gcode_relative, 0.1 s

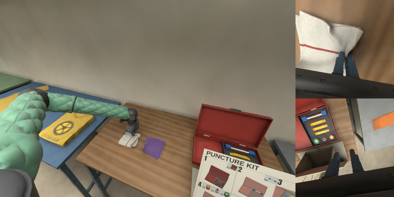R 627 -561 356, 0 0 -100, -4 -100 0, 26. L 655 344 16, 0 0 -100, 100 -7 0, 7. Base. Camera 138 30 758, 77 29 -56, 35 -94 0

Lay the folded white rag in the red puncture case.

T2 G91 G1 X-0.2 Y-0.2 Z1.5 A0.0 B0.0 C0.2 S6.6
